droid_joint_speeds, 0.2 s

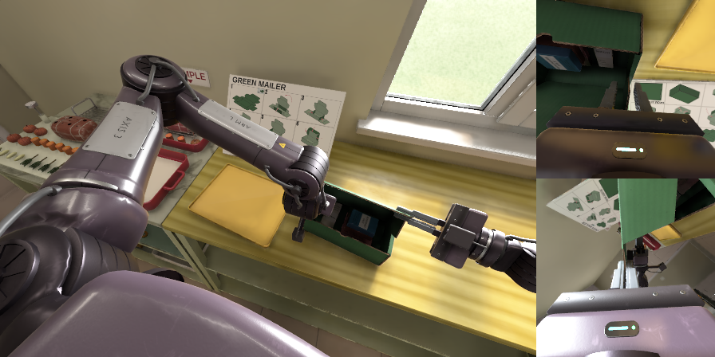R joints 94 68 -121 110 7 38 26, 486 -87 1070, 16 97 -18, -72 -1 -70, 2. L joints 98 34 -113 120 -65 -45 173, 512 102 968, 67 0 -74, -2 100 -2, 30. Torso joints 766. Base. Head 30 49. Camera 123 38 1474, 57 33 -75, 50 -87 0

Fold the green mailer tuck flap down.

[0.00, 0.00, 0.00, 0.00, 0.00, 0.00, 0.00, 1.00, 0.01, -0.01, 0.00, 0.01, -0.03, 0.01, 0.00, 0.70, 0.000, 0.000, 0.000, 0.00, 0.00, 0.00]
